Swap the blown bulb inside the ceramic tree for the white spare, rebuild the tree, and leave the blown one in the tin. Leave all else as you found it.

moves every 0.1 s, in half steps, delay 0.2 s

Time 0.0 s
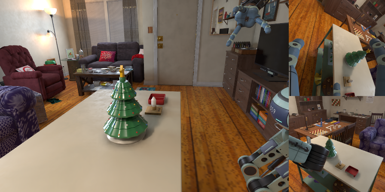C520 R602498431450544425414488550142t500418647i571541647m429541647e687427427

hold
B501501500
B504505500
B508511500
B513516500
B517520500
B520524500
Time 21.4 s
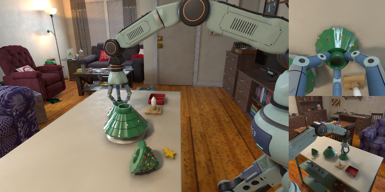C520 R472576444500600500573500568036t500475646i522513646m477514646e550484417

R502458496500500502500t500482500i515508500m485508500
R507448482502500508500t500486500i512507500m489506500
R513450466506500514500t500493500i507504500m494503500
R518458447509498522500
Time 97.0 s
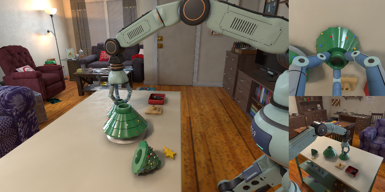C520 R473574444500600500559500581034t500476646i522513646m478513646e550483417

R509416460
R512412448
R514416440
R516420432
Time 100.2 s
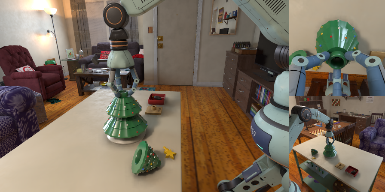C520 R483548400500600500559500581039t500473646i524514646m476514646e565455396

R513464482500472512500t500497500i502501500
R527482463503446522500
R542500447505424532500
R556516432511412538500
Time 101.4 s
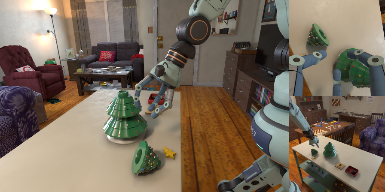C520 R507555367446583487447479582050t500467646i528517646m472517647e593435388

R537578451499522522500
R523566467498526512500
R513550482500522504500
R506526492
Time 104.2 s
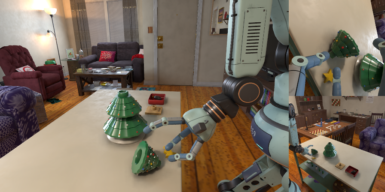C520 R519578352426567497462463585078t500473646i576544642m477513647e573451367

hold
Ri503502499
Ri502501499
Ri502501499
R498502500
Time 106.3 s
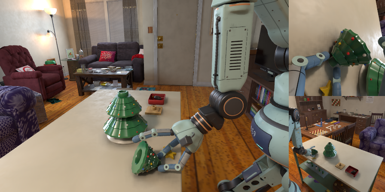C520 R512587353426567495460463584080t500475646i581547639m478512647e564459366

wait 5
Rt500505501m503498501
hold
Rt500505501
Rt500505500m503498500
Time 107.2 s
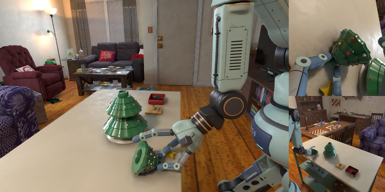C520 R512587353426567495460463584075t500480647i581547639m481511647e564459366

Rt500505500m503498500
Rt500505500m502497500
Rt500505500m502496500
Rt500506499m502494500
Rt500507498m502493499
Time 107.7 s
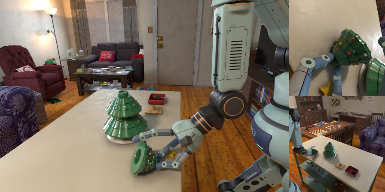C520 R512587353426567495460463584072t500484649i581547639m483512649e564459366

hold
hold
Rt500496499m497501499
hold
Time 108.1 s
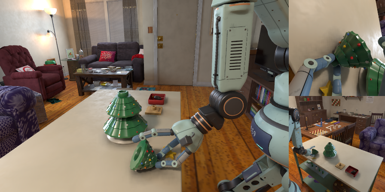C520 R512587353426567495460463584071t500487649i581547639m481511650e564459366

Rm497501499
Rt500496499m497502499
Rt500496499m499501499
Rt500494500m501500499
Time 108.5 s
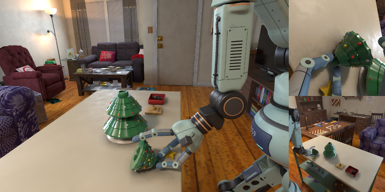C520 R512587353426567495460463584075t500483648i581547639m478513649e564459366

Rt500495500m503498498
Rt500497500m503498498
Rt500500499
hold
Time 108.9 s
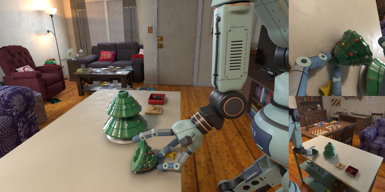C520 R512587353426567495460463584079t500477647i581547639m478513648e564459366

hold
hold
R496502500
R490502500
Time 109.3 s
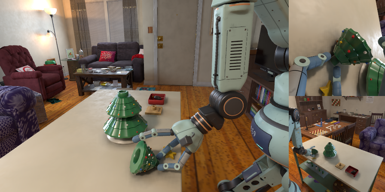C520 R512587353426567495460463584077t500477646i581547639m480512646e564459366

R488502500
R492502502
R496502502
hold
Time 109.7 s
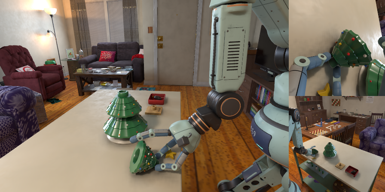C520 R510588353426567495461463584077t500477646i581547639m480512646e564460367

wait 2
Rt500504501m503498501
Rt500505501
Rm503498501
Rt500505500m503498500
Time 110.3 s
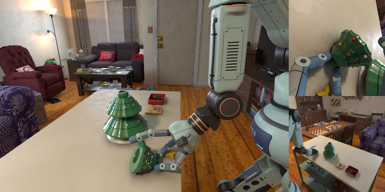C520 R509588353426567495460463584075t500479647i581547639m481511647e564460367

Rt500505500m503498500
Rt500505500m503498500
Rt500505500m503497500
Rt500505500m503496500
Rt500507499m503495499
hold
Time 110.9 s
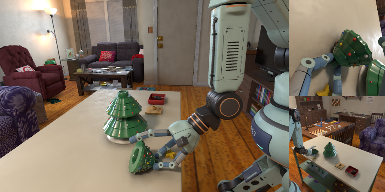C520 R509588353426567495460463584072t500483649i581547639m482512649e564460367

hold
hold
R500498500500498498500
R498494500500494494500
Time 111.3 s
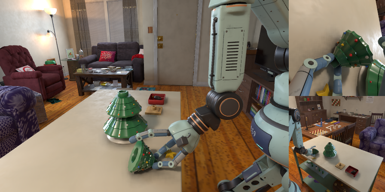C520 R509588353426567495460463584071t500485650i581547639m482513650e564460367

R496490500500490490500
R494488500502484484500
R496488500501480482500
R498486500501480480500
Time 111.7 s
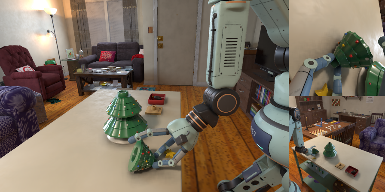C520 R509587353429570492455464582072t500485650i581547639m481512650e565458370

R500486500501480476500
R500484502501484472500
R500482502503490470500
R500480502505494468500
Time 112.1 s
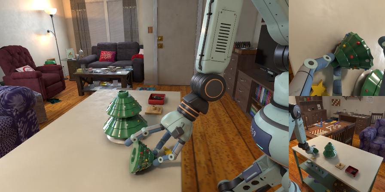C520 R509584353443580484439471574072t500485650i581547639m481512650e569452376

R502482500507496468500
R500482500509498468500
R500484500509500470500
R500486500511500472500
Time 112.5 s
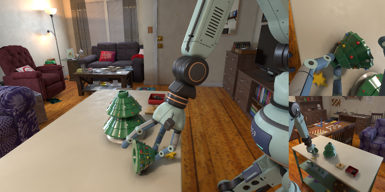C520 R510581353463592484430484569072t500485650i581547639m481512650e573448379

R498488498511500474500
R498488498513500474500
R496488498513500474500
R496490498513500472500
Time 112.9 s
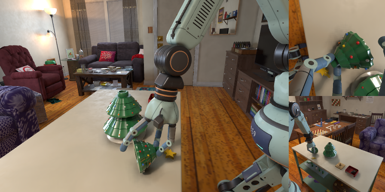C520 R510578353484598491427494568072t500485650i581547639m481512650e572449378

R494492498511500472500
R492494498511500470500
R490494498511500470500
R490496498509500470500
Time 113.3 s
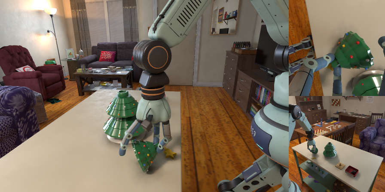C520 R510575353505600501427503568072t500485650i581547639m481513650e567454375

R488498496509500470500
R484498496509500472500
R480500493509500476500
R476502493507502480500
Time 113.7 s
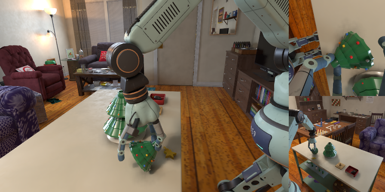C520 R508574353528596508429515568072t500485650i581547639m481513650e558465372

R472502493506502484500
R472504491504500490500
R472506491502500496500
R472508491500500498500
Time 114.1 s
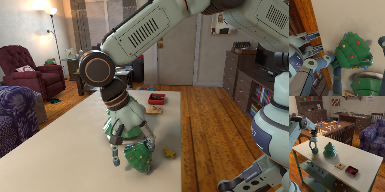C520 R503573351543589513432523570072t500486649i581547639m481513650e549482368

R474512491
R476514491
R478516493t500503499
R480516493m507495498
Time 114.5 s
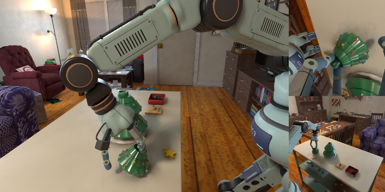C520 R497574349545588514433524570072t500486649i581547639m480512650e547489366

R482514495
R486510496m506494498
R492506498
hold
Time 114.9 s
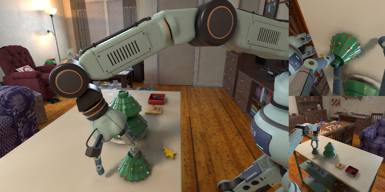C520 R493577348545588514432524570072t500486650i581547639m481513650e544498365

hold
R498502498t500503499m505496498
R498500498t500501500m502499500
Rt500499500i501501500m499501500
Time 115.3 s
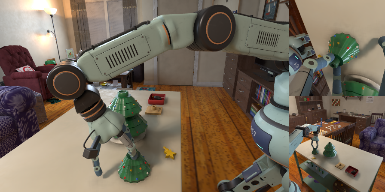C520 R492577348545588514432524570072t500485650i581547639m480512651e544500365

R500498500t500497500i502501500m497501500
Ri499500500
R500498500i496497501
R502498502498500506500t500494498i489493504m495503498
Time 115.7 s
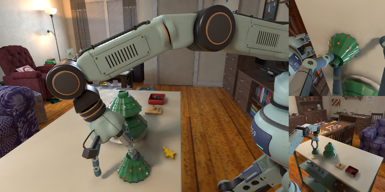C520 R492577348545588514432524570076t500483650i583548639m478513651e544500365

R504498502496500514500t500485497i485491505m494504497
R508496504493500522500t500488497i483490505m496502497
R510496506491500528500i484491504m499501498
R512496508491500532500i486492503
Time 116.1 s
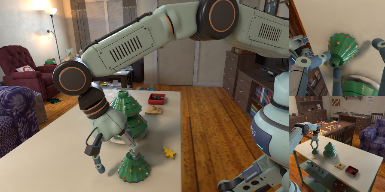C520 R492577348539592512431520569076t500473648i570540643m473515648e545494366

R512496508489500532500t500501500i488493501m501499499
R512496506489500532500t500501500i490494500
R512498506491500530500i491495500
R508498506493498524500i491495500
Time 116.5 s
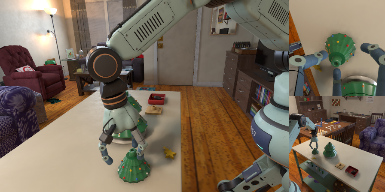C520 R494576349516599504428509569065t500470647i553530646m474515647e553473370

R504498504494498516500i491495500
Ri491495500
R502500500i491495500
Ri491495500
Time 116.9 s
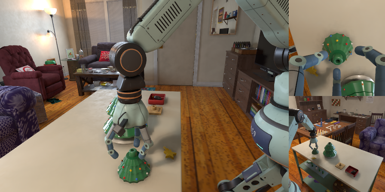C520 R495576350500600500426500568056t500470647i541524646m474515646e560462373

Ri491495500
Ri491495500
Rt500505500i496498500m504498500
R498502498i496498500
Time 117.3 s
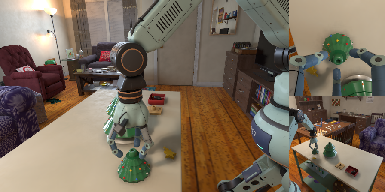C520 R495576350500600500426500568049t500470647i532518646m474515646e561462373

R496504498t500505500i496498500m504498500
Rt500505500m504498500
Rt500505500i496498500m504498500
Rt500505500i496498500m504498500
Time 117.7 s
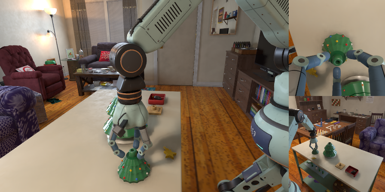C520 R495577350500600500426500568038t500475647i527516646m478513646e560462373

Rt500505500i496498500m504498500
Rt500505500i496498500m504498500
Rt500505500i496498500m504498500
Rt500501500i496497500m504497500
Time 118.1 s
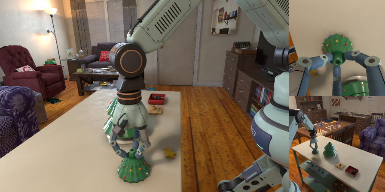C520 R495576350500600500426500568027t500482647i522513646m482510647e560462373

Rt500499500i496497500m504497500
Ri496497500m500499500
Ri496498500m499500500
Rt500502499i499500499m502499499
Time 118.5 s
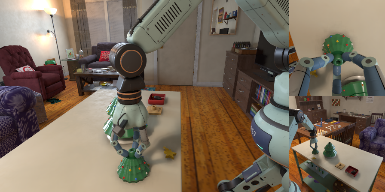C520 R495576350500600500426500568020t500483647i517510647m485508647e560462373

Rt500508497i492496496m510495495
Rt500510495i489494494m514493493
Rt500508496i490494495m511494494
Rt500506497i492495496m509495496
Rt500502500i497499499m503498499
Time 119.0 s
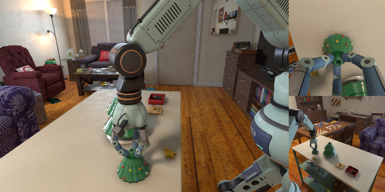C520 R495577350500600500426500568017t500485646i516509646m487508646e560462373

R498500500t500499500i501501500m499500500
Rt500497500i503502500m497501500
hold
hold
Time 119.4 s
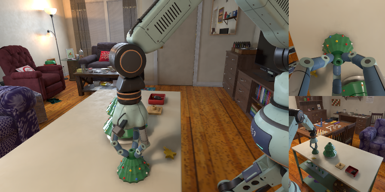C520 R494577350500600500426500568019t500483646i518510646m486508647e560462373

Rt500498500i499499500m498501500
R500502500m498501500
R500504500
Rm499501500
Ri499500501
hold
Rm499501501
Rt500504500i496498500m503498500
Rm504498500
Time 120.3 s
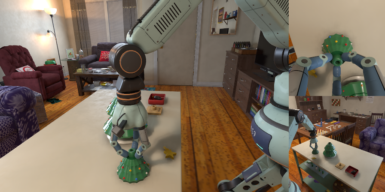C520 R494577350500600500426500568024t500480646i517510646m483510646e560462373

Rt500504500i496498500m504498500
Rt500499500i500501500m504498500
Rt500503499i496498498m504498498
Rt500509496i488493494m511494494
R500504500t500515493i480489489m517490489
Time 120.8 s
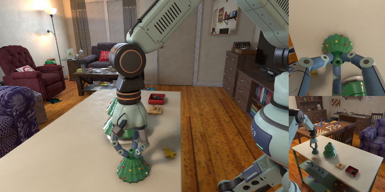C520 R494577350500600500426500568018t500483646i516509646m486508646e560462373

Rt500516492i479488488m518489488
Rt500515492
Ri481489488
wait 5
R502498500
R500492502
R498472502
R498450506
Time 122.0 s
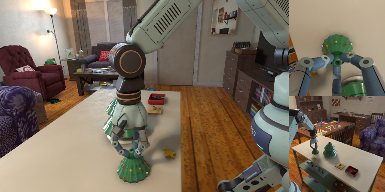C520 R494577350500600500426500568015t500485646i514508646m487507646e560462373

R497424520
R493410536
R489404546
R488406552
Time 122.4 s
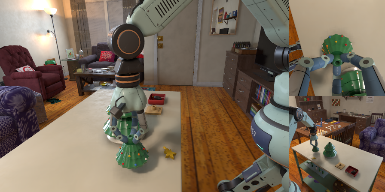C520 R494564353500600500426500568015t500485646i514508646m487507646e563458375

R488410556
R486412560502502500500
R484416566
R484424572i482488489m519490489
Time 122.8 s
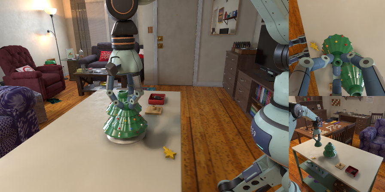C520 R491544365500600499426500568015t500485646i514508646m487507646e570450381

R482436583
R481448593
R479472597
R481496593
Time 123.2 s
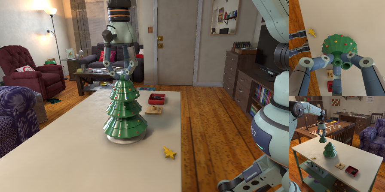C520 R487527384500600500427500568015t500485646i515508646m487508646e572448390

R486518568
R491526540500500500500
R496518516
hold
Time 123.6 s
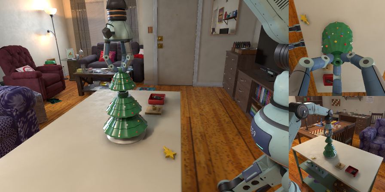C520 R484528399500600500427500568015t500485646i515508646m487508646e570450394

hold
Ri480489488m517489489
R500502500
R500512500
R502520498
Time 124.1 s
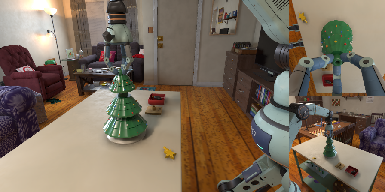C520 R484530400500600500427500568015t500485646i515508646m487508646e569451395

R502522498
R500518500
R500514500
R500512500
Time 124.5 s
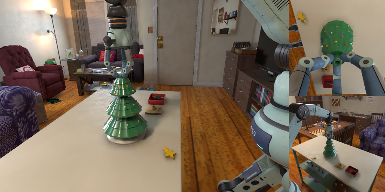C520 R484534400500600500427500568015t500485646i515508646m487507646e568452395

R500508500
hold
hold
Rt500508497i490494495m509495495
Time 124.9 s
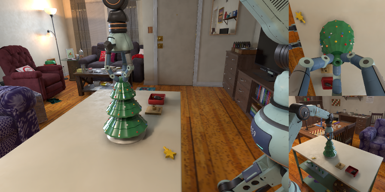C520 R484536400500600500427500568015t500485646i515508646m487507646e568452395

R500498500t500499500i499500500m501500500
Rt500498500i502501500m498501500
R500498500t500496500i503502500m497502500
R500496500t500490500i509505500m490505500
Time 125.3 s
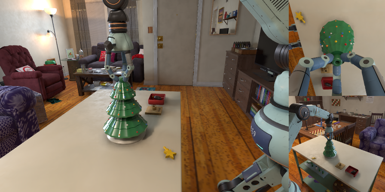C520 R484536400500600500427500568018t500483646i516509647m486508646e568452395

Rt500486500i512507500m487508500
R500496500t500489500i509506500m490506500
R500490500i505503500
R500474500500498500500
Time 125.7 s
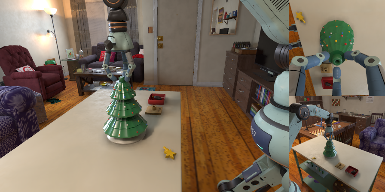C520 R484535400500600500427500568041t500471646i525514647m476514646e568452395

R502458498500494500500
R510462492500476500500
R518476483500454498500
R525492475500430498500
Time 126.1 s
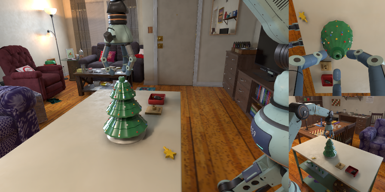C520 R484529400500600500424500565047t500468646i528516647m473516646e569450395

R531508469500410500500
R535516467500404500500
R537520465500398498500
R537522465498398498500
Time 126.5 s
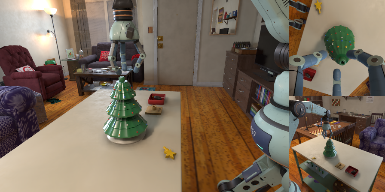C520 R490528394500600500401500514048t500468646i528516647m473516646e574446393

R537526467498400498500
R537530467500400500500
R535532465500400500500
R535534467500400498500
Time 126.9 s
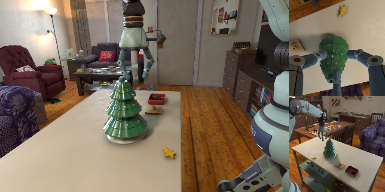C520 R498534387500600500419500441048t500468646i528516647m473516646e579442391

R537538467500398498500
R537542467498398498500
R537546465498400498500
R537550465500398500500
